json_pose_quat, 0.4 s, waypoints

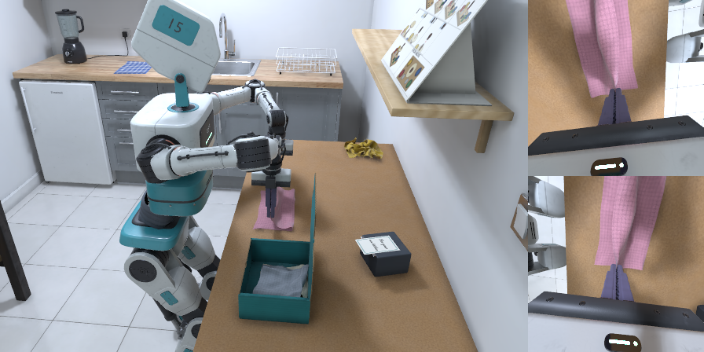R 363 -44 864, 0 -1 -100, 100 0 0, 2. L 362 204 864, 0 0 -100, -100 0 0, 2. Base. Camera 456 -1297 1673, -8 88 -47, 100 10 0
{"right": {"position": [0.363, -0.044, 0.864], "rotation": [0.002, 0.708, 0.706, -0.002], "gripper": 0.002}, "left": {"position": [0.362, 0.204, 0.864], "rotation": [0.002, -0.709, 0.706, -0.001], "gripper": 0.002}, "base": [0.000, 0.000, 0.000]}

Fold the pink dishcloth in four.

{"right": {"position": [0.339, -0.044, 0.835], "rotation": [0.002, 0.706, 0.709, -0.001], "gripper": 0.000}, "left": {"position": [0.339, 0.204, 0.835], "rotation": [0.001, -0.709, 0.705, 0.000], "gripper": 0.000}}
